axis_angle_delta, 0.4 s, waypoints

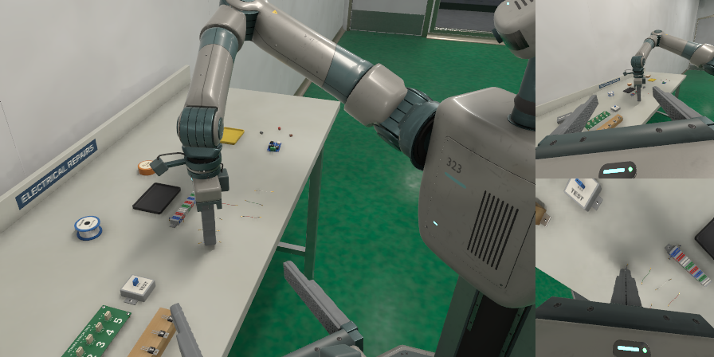R 486 -330 24, 0 0 -100, -25 -97 0, 0. L 583 49 259, -3 -99 -10, -100 3 5, 128. Camera 726 395 657, -39 -75 -54, -89 46 0

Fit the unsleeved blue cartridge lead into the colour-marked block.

right position: -1.3 -11.3 2.4; rotation: 0.00 0.00 -1.00 21.5; gripper: 0.3
left position: -0.1 0.0 0.0; rotation: -0.03 -0.98 0.17 0.1
